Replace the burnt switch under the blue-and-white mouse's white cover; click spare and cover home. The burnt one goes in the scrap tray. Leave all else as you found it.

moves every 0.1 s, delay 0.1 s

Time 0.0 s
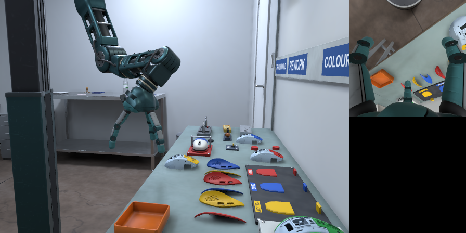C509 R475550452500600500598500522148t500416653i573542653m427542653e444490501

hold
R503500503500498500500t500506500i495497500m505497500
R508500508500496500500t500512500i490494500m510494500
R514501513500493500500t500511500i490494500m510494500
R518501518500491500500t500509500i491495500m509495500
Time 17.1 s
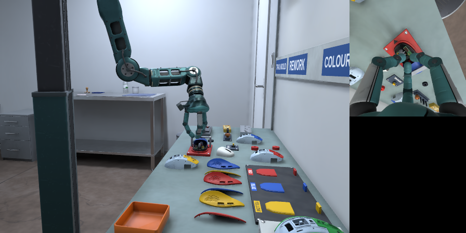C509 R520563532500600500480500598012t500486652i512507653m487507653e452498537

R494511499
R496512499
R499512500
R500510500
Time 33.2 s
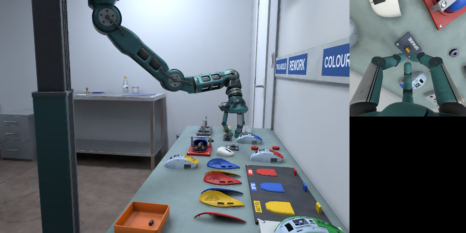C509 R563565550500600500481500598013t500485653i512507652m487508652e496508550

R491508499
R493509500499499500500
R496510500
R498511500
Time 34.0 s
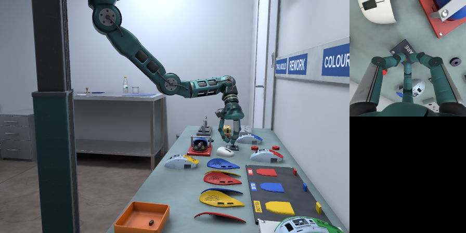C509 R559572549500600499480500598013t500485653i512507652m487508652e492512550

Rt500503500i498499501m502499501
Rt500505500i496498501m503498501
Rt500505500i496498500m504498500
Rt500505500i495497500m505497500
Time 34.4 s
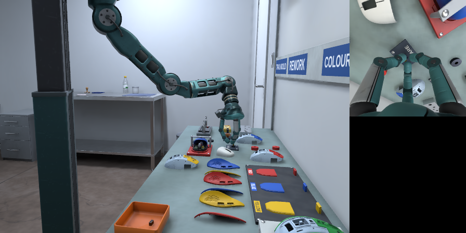C509 R559572549500600499480500598008t500489653i510506653m489507653e492512550

Rt500505500i495497500m505497500
Rt500501499i498499499m502499499
R500501500t500506496i493496495m508496494
Rt500508496i492495495m510494494
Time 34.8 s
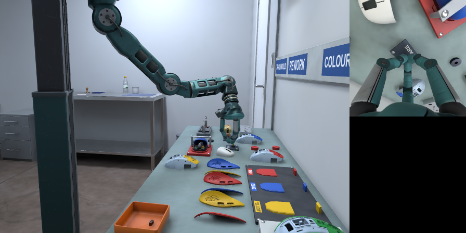C509 R559572549500600499480500598001t500491653i507504653m492505653e492512550

Rt500508497i491495495m509495495
Rt500509497i490494495m510494495
Rt500509496i489493494m511494494
Rt500510495i488493492m512493493
Rt500511494i487492491m513493492
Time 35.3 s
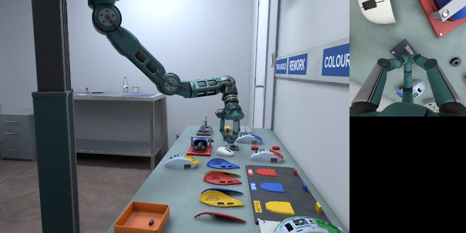C509 R559572549500600499480501598000t500493653i506504653m493504652e492512550

Ri486492491m514492492
Rt500507496i491495494m509495495
Rt500503497i495497496m505497496
Rt500496499i502501499m498501499
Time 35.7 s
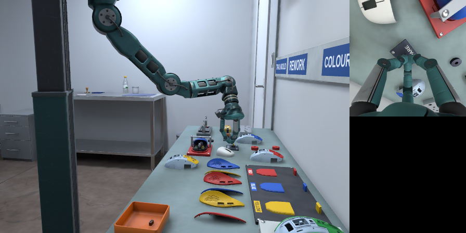C509 R559572549500600499480501598000t500493653i506503652m493504652e492512550

Rt500492500i507504500m494504500
Ri507504501m494504501
hold
hold
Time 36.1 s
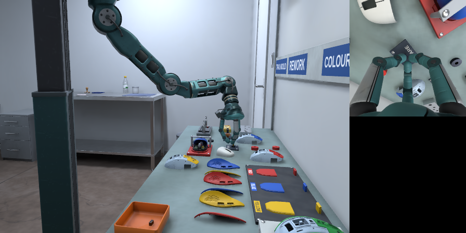C509 R559572549500600499480500598010t500486652i511506652m489506652e492512550

hold
hold
R500501500i499500500
hold
hold
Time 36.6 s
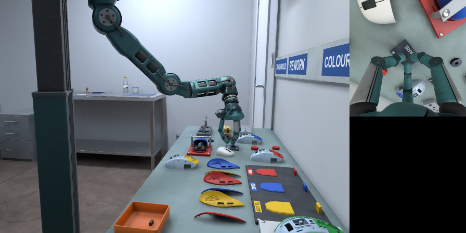C509 R559572549500600499480500598014t500485652i513508653m487508653e492512550

Rt500503500i497498500m503498500
Rt500505500i495497500m505497500
Rt500505500
Rt500505500i495497499m505497499
Rt500505500i495497499m505497499
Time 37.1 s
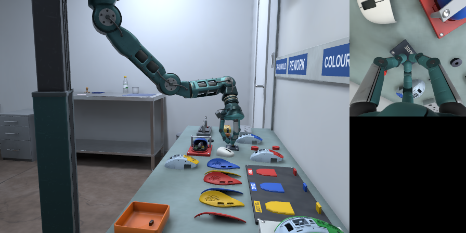C509 R559572549500600499480500598005t500489652i509505653m490505653e492512550

Rt500502499i497498498m504498498
Rt500507496i492495495m510494494
Rt500511492i486492490m516491489
Rt500513492i486492490m517490488
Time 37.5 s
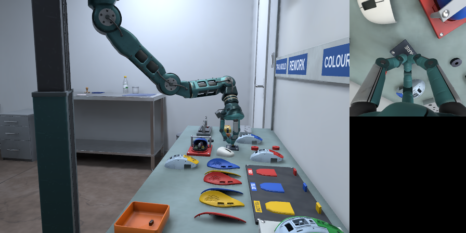C509 R559572549500600499480500598001t500490653i506503652m491505653e492512550

hold
hold
R500498500
R500496500
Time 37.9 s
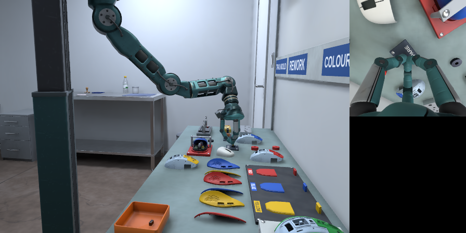C509 R559572549500600500480500598000t500490652i503502650m491505653e492512550

R500494500
R500492500
R500490500
R500489500501500500500
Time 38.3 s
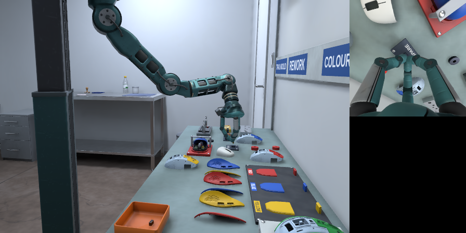C509 R559569549500600499480500598000t500490652i503502650m491505653e492512550

R501489500
R500491500
R500494500
hold
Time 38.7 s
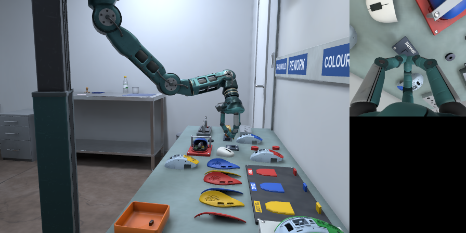C509 R559565549500600500480500598000t500490652i503502650m491505653e492512550

hold
hold
R500498500
R500493500e500492501
R500485500e500484501
